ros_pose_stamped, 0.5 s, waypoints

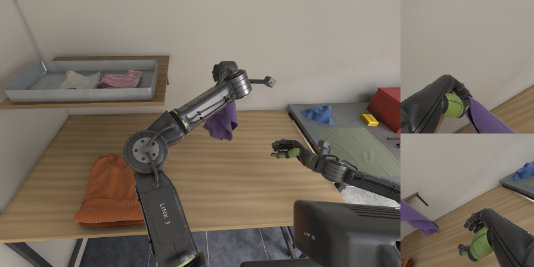R 560 -117 166, 33 87 -37, 93 -36 -1, 40, tips 15 19 124, 21 74 126, 4 75 126, -13 75 122, -27 77 109. L 662 90 415, 59 1 -81, -81 -2 -59, 0, tips 15 -49 120, 20 -57 125, 4 -55 124, -13 -52 122, -28 -54 110. Base. Camera -49 228 777, 76 -5 -65, -5 -100 1
right_pose: {position: {x: 0.5596, y: -0.1169, z: 0.1662}, orientation: {x: -0.685, y: -0.467, z: -0.460, w: 0.318}}
right_gripper: {position: 0.0399}
right_thumb: {thumb_x: 0.0149, thumb_y: 0.0192, thumb_z: 0.1244}
right_index: {index_x: 0.0210, index_y: 0.0737, index_z: 0.1256}
right_middle: {middle_x: 0.0037, middle_y: 0.0745, middle_z: 0.1256}
right_ring: {ring_x: -0.0126, ring_y: 0.0749, ring_z: 0.1220}
right_little: {little_x: -0.0271, little_y: 0.0767, little_z: 0.1093}
left_pose: {position: {x: 0.6616, y: 0.0898, z: 0.4153}, orientation: {x: -0.679, y: 0.666, z: -0.218, w: 0.219}}
left_gripper: {position: 0.0000}
left_thumb: {thumb_x: 0.0148, thumb_y: -0.0490, thumb_z: 0.1204}
left_index: {index_x: 0.0203, index_y: -0.0573, index_z: 0.1253}
left_middle: {middle_x: 0.0041, middle_y: -0.0553, middle_z: 0.1239}
left_ring: {ring_x: -0.0128, ring_y: -0.0520, ring_z: 0.1218}
left_little: {little_x: -0.0276, little_y: -0.0539, little_z: 0.1096}
base: {forward: 0.0000, left: 0.0000, turn_left: 0.000}

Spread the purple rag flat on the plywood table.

right_gripper: {position: 0.0400}
right_thumb: {thumb_x: 0.0148, thumb_y: 0.0195, thumb_z: 0.1244}
right_middle: {middle_x: 0.0037, middle_y: 0.0746, middle_z: 0.1255}
right_ring: {ring_x: -0.0126, ring_y: 0.0748, ring_z: 0.1220}
right_little: {little_x: -0.0271, little_y: 0.0768, little_z: 0.1093}
left_pose: {position: {x: 0.6615, y: 0.0898, z: 0.4155}, orientation: {x: -0.679, y: 0.666, z: -0.218, w: 0.219}}
left_thumb: {thumb_x: 0.0180, thumb_y: -0.0669, thumb_z: 0.1104}
left_index: {index_x: 0.0196, index_y: -0.0402, index_z: 0.1181}
left_middle: {middle_x: 0.0042, middle_y: -0.0510, middle_z: 0.1215}
left_ring: {ring_x: -0.0128, ring_y: -0.0528, ring_z: 0.1216}
left_little: {little_x: -0.0276, little_y: -0.0543, little_z: 0.1096}
